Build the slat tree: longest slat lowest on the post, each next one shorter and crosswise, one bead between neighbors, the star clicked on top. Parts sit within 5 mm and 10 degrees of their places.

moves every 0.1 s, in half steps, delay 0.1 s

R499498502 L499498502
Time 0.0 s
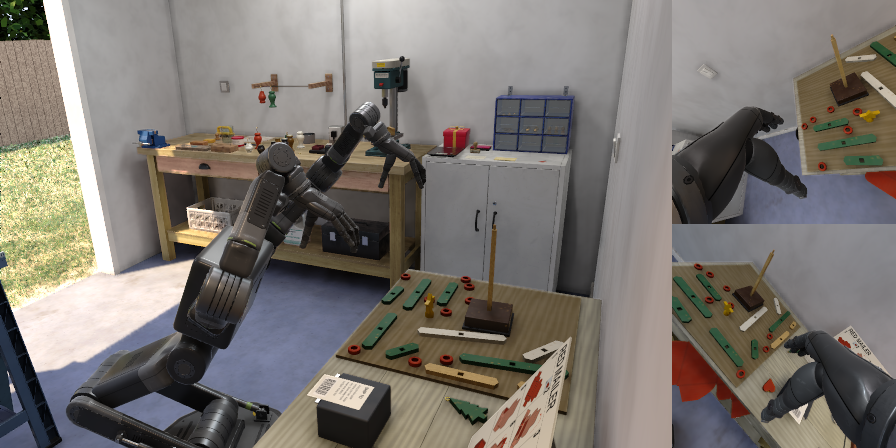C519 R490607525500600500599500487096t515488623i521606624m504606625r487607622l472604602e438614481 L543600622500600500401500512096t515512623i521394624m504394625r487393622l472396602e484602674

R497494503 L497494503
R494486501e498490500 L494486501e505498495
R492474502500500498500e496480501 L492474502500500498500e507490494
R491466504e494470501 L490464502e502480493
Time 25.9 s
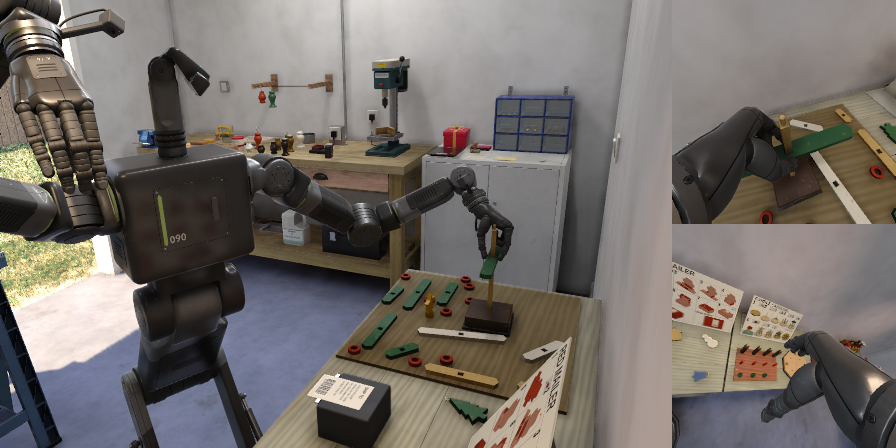C519 R422532400500600500560500420096t515488623i521606624m504606625r487607622l472604602e352539418 L595635559480587454408500540014t515474624i515436626m506455563r490457557l478458552e511622594

L498604499
L498600499
L498582499i502510497
L498564499t500490498i502511497
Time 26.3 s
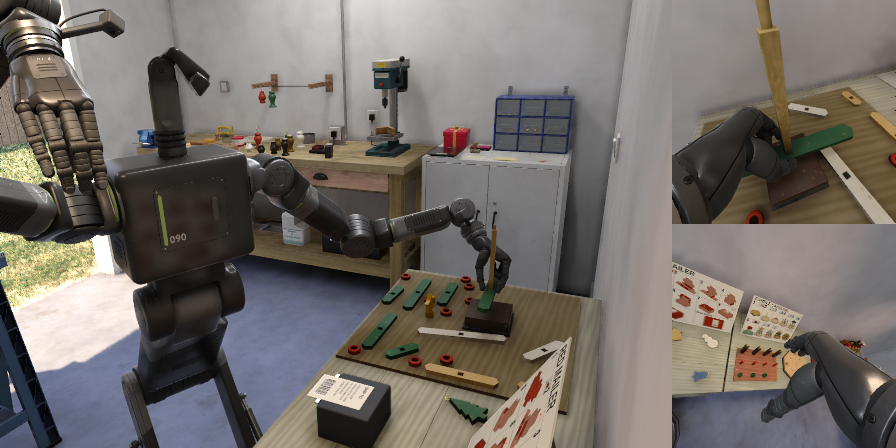C519 R422532400500600500560500420096t515488623i521606624m504606625r487607622l472604602e352539418 L595657559480587454409500540014t515474624i515436626m506455563r490457557l478458552e507628590

L498540499t500492498i501510497m500500499
L498520499t500490498i501511497r500500499l501500499
L498506499t501488497i502513496
Lt500492498i501508498
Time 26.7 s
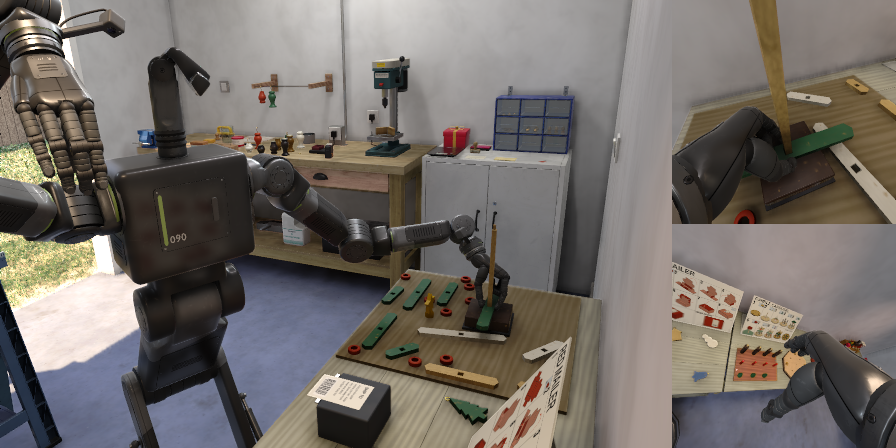C519 R422532400500600500560500420096t515488623i521606624m504606625r487607622l472604602e352539418 L595668559480587454408500540014t515474624i515436625m507455563r490457556l478458551e506630588

hold
hold
L498498499t500496499i501504499
L498496499t500499500i501500500
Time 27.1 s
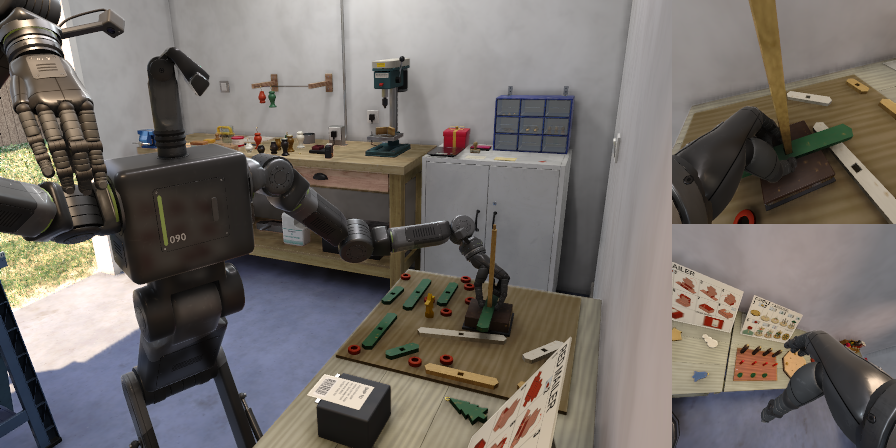C519 R422532400500600500560500420096t515488623i521606624m504606625r487607622l472604602e352539418 L595668559480587454408500540014t515474624i515436626m507456563r490457556l478458551e506630588

Lt500501500i500499500
Lt500502500i500499500
L498494499t500502500i499498500
L499490502t500503500i500497500
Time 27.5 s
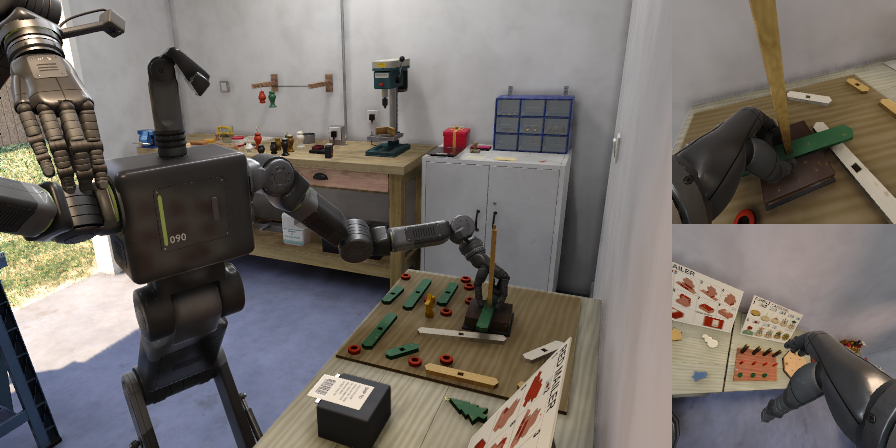C519 R422532400500600500560500420096t515488623i521606624m504606625r487607622l472604602e352539418 L595668559480587454408500540016t515476624i515434626m507456563r490457556l478458551e506630589

L504480508t500508500i500490500m500501504r500502504l500501503
L507474515500502500500t500508500i500490500m500502507r500501504
L512474526503512499500t500505500m500501509r500502507l501502506
L514478533505522498500l500501503
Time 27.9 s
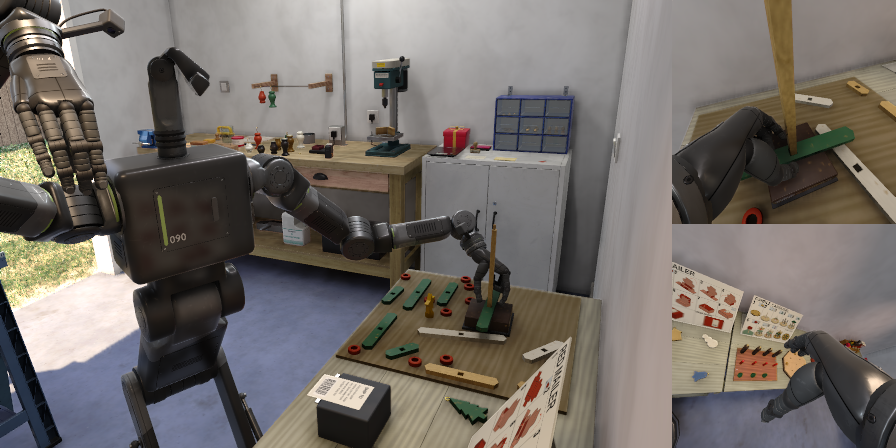C519 R422532400500600500560500420096t515488623i521606624m504606625r487607622l472604602e352539418 L596664561480587455409500541027t515483624i515424626m507457568r490458559l478459553e507629589

L505482538508530496500m500499505r500500504
L490486539508536495500r500500502l500500502
L472490535509538493500r500500502
L457494531512538491500
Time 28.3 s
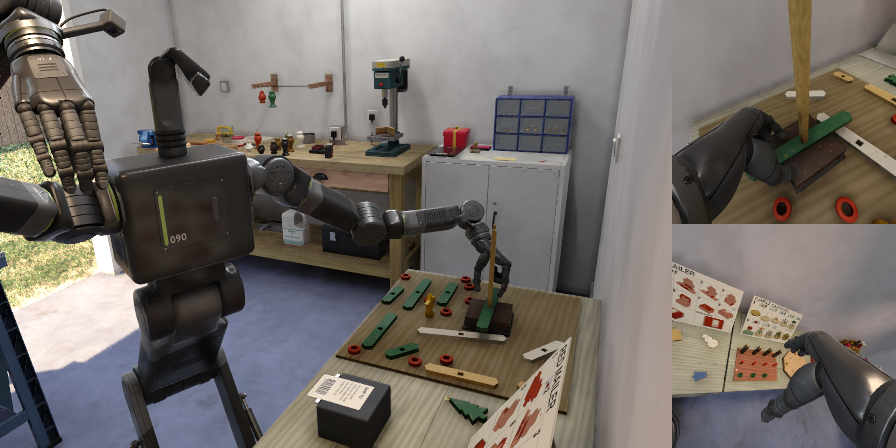C519 R422532400500600500560500420096t515488623i521606624m504606625r487607622l472604602e352539418 L596662570473590465421500561029t515484624i515423626m507456574r490459564l478460557e515619591

L443500522512536490500r500500502l500500502
L434504512511536487500r500501501
L427512501511536487500
L427516495509534486500
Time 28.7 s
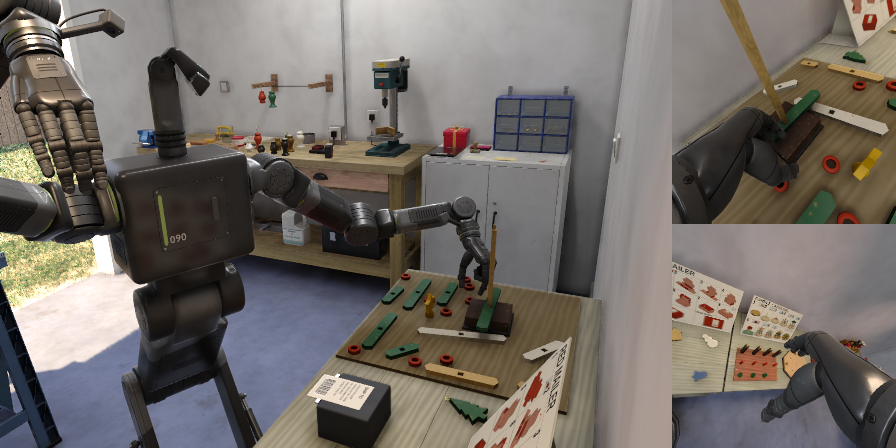C519 R422532400500600500560500420096t515488623i521606624m504606625r487607622l472604602e352539418 L584662574474594480439500580029t515484624i515423626m507456574r490460566l478460559e510621597

L435522487509530486500
L442528483507526486500
L454530481507520488500
L466526481505516491500
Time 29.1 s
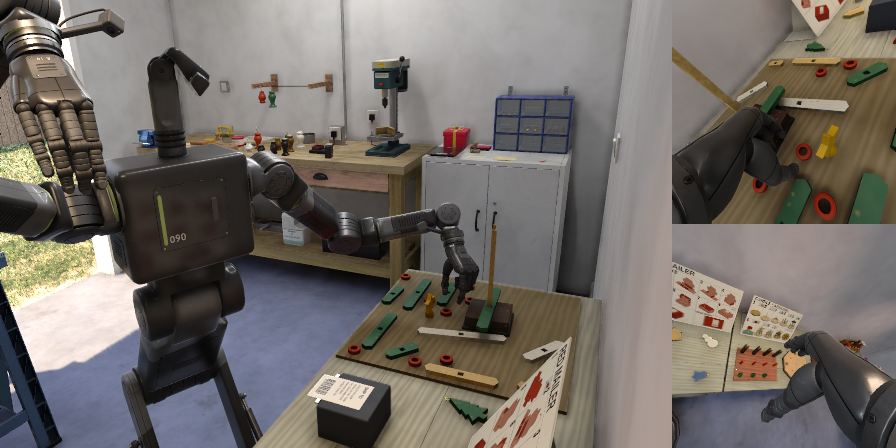C519 R422532400500600500560500420096t515488623i521606624m504606625r487607622l472604602e352539418 L571668572481598491457500590029t515484624i515423626m507456574r490460566l478460559e499629600

L483514487
L496504494501502498500
L499500497
hold
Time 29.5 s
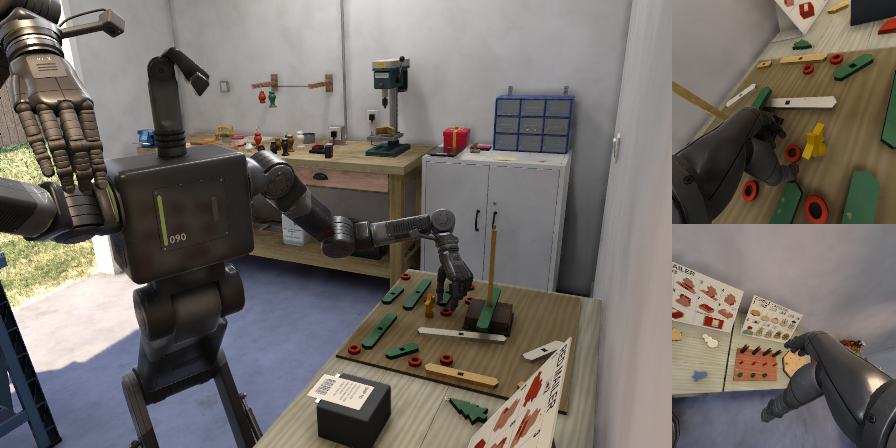C519 R422532401500600500560500420096t515488623i521606624m504606625r487607622l472604602e352539418 L569671571484598494462500592029t515484624i515423626m507456574r490460566l478460559e494632601

Lt500497500i500504499
L499510497t500495500i500507499
L499522497i500506500
L499526497t500496500i500504500
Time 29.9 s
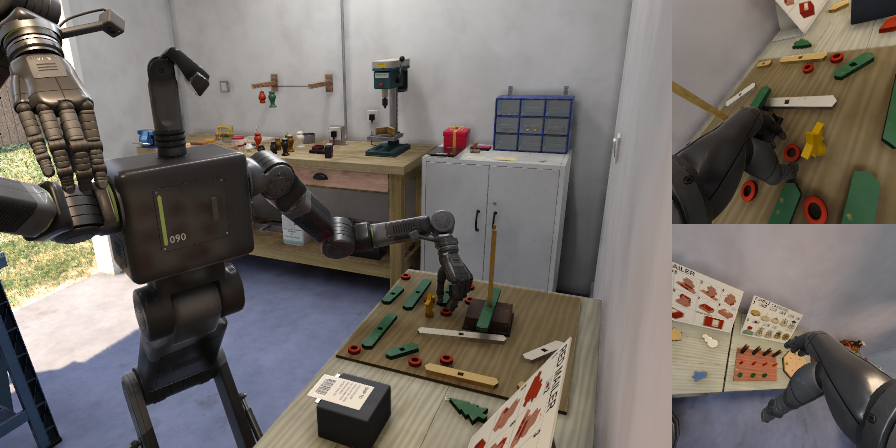C519 R422532401500600500560500420096t515488623i521606624m504606625r487607622l472604602e352539418 L568673570484598493462500592024t515481624i515427625m507456574r490460566l478460559e494632600

L498520499t500496500i500504500
L498512499t500496500i500505500
L499506497t500496500i500505500
Lt500496500i500505500
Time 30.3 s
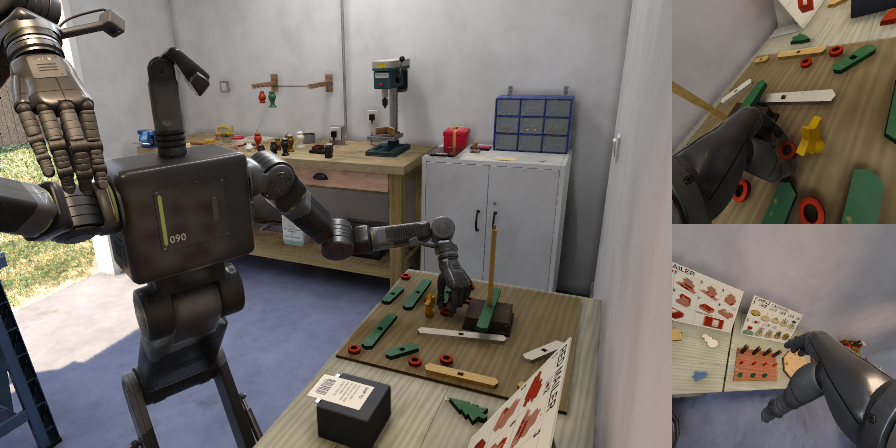C519 R422532401500600500560500420096t515488623i521606624m504606625r487607622l472604602e352539418 L568677570484598493462500592017t515476624i515432625m507456574r490460566l478460559e494633600

Lt500499500i500501500
Lt500495499i501505499m500500499r500500499
Lt501490497i502510497m500500497r500500497l501500498
L498494499t501487497i502513497
L498488499m500500497r500500497l501499497
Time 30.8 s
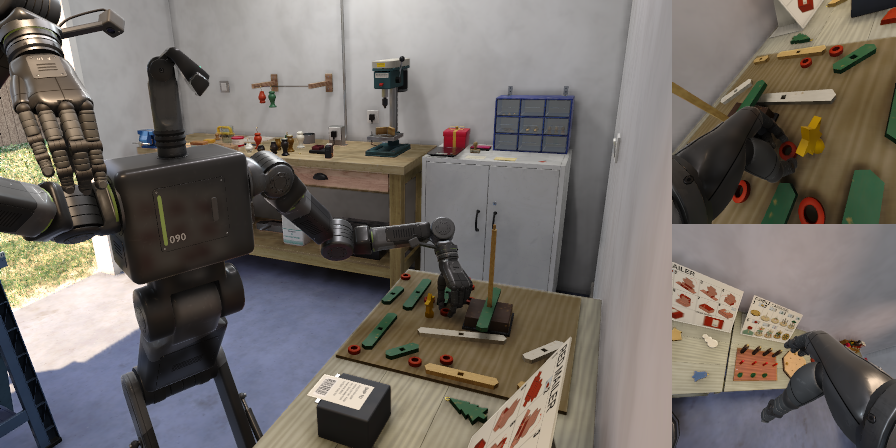C519 R422532401500600500560500420096t515488623i521606624m504606625r487607622l472604602e352539418 L568677570484598493462500592015t515475624i516434625m507456573r490460565l478460559e494633599

L500476500t501487497i501513496m500500497r500500497
L501468498m500500497r500500497l500500498
L508462490501498496500m500500497r500500497l500500498
L511460481502496494500
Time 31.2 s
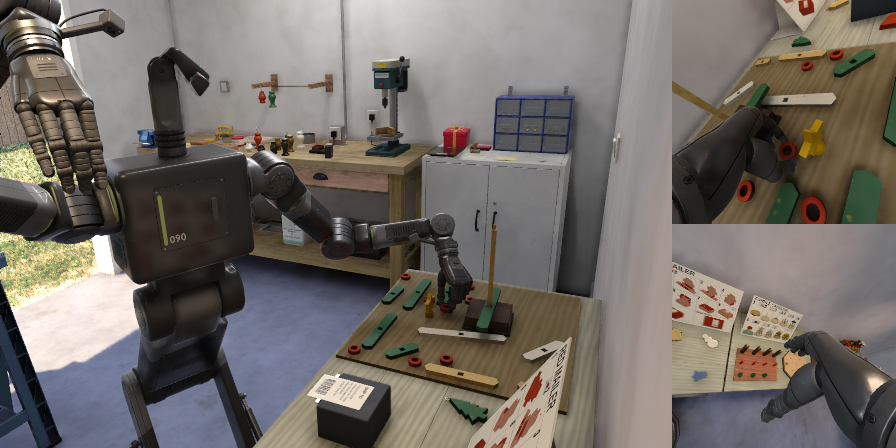C519 R422532401500600500560500420096t515488623i521606624m504606625r487607622l472604602e352539418 L568673570484598493462500592014t515475624i515435625m507456569r490460561l479460556e494633600

L511454470503490492500i502512497m500500497r500499497l500499498
L507448464505486491500
L501442458505480491500
L497436456505474491500m500499497r499499498l500499498
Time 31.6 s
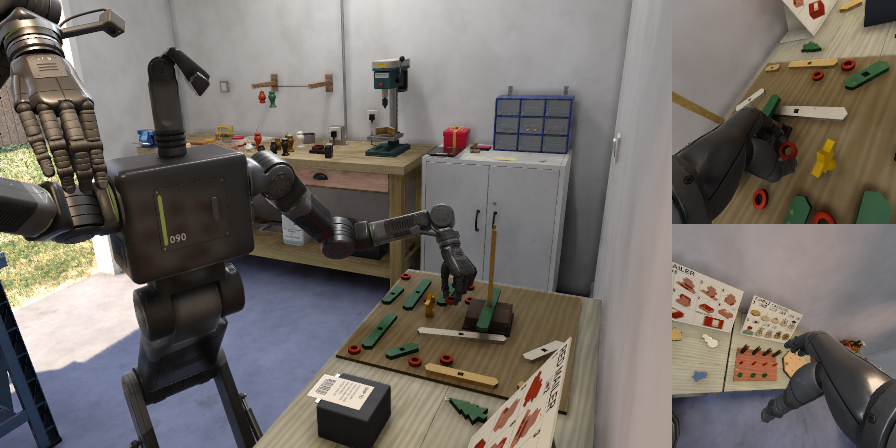C519 R422532401500600500560500420096t515488623i521606624m504606625r487607622l472604602e352539418 L571664565489599495456500590014t515475624i515435625m507456566r490460558l478459553e494633600

L495430456503468491500
L495424456503466492500
L497418456504464495500r500498499l500500499
L503412458503462499500
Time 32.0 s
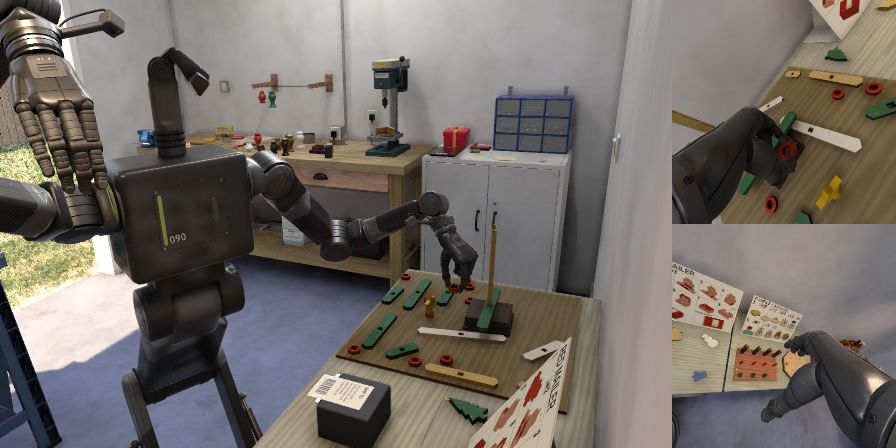C519 R422532400500600500560500420096t515488623i521606624m504606625r487607622l472604602e352539418 L571650557496600497438500579015t515475624i515435625m507455563r490459556l478458552e493634599

L509408463500464500500
L517404472497466501500
L525402479497470503500
L533404486494474504500
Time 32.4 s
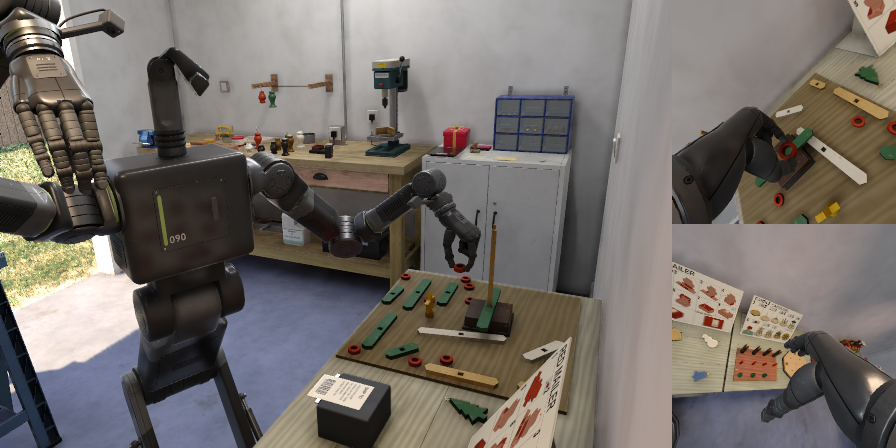C519 R422532400500600500560500420096t515488623i521606624m504606625r487607622l472604602e352539418 L572632549498600497420500560015t515475624i515435625m507455563r490457556l478458551e501629597

L540406496492478505500
L545414506492480505500
L546426515492484504500
L547438522490488503500
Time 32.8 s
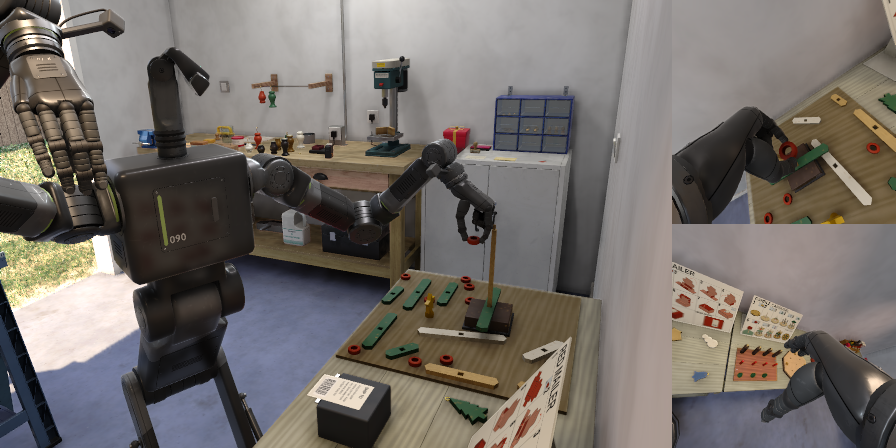C519 R422532400500600500560500420096t515488623i521606624m504606625r487607622l472604602e352539418 L580613548495599491411500546015t515475624i515435625m507455563r490457556l478458551e514617595

L545460529490490503500
L543478535493492502500
L538498535
L531508533498500499500
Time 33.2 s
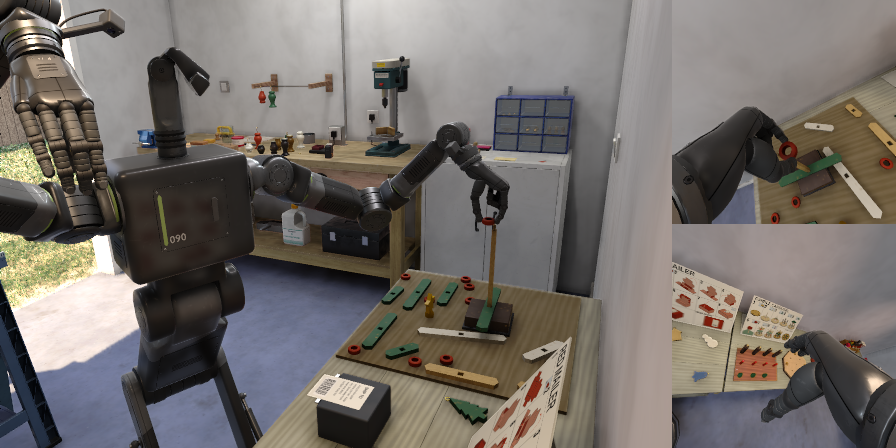C519 R422532400500600500560500420096t515488623i521606624m504606625r487607622l472604602e352539418 L590604554493599485408500539015t515475624i515435625m507455563r490457556l478458551e520609595

L517510519
L504502508500502500500
L498498499
hold
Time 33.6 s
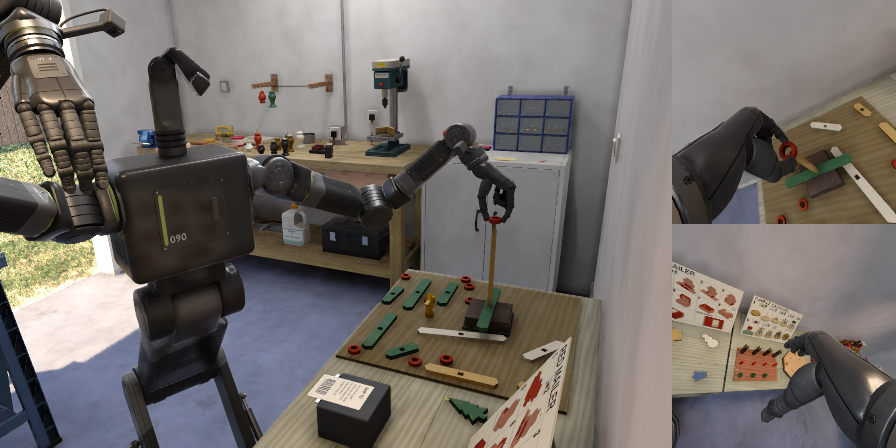C519 R422532400500600500560500420096t515488623i521606624m504606625r487607622l472604602e352539418 L595606558493598484408500539015t515475624i515435625m507455563r490457556l478458551e520608595

hold
L497500497
L497504497501500498500
L497508497
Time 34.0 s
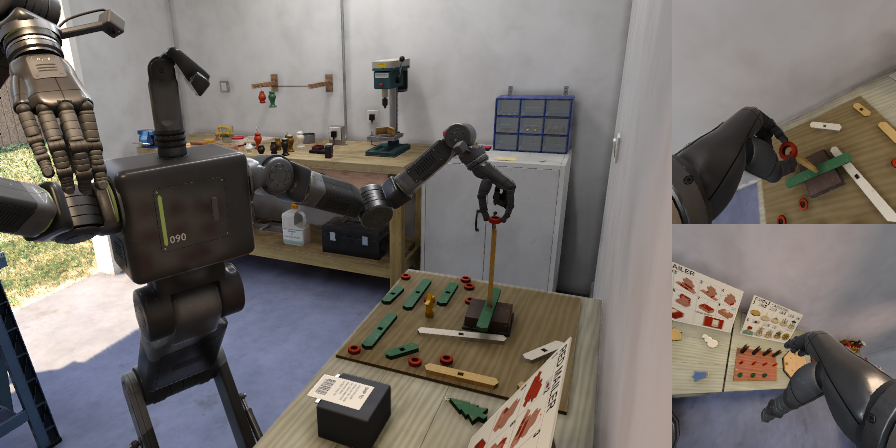C519 R422532400500600500560500420096t515488623i521606624m504606625r487607622l472604602e352539418 L595606558493598484408500539015t515475624i515435625m507455563r490457556l478458551e520608595

L498508499
L498508499
L498508499
L498508499
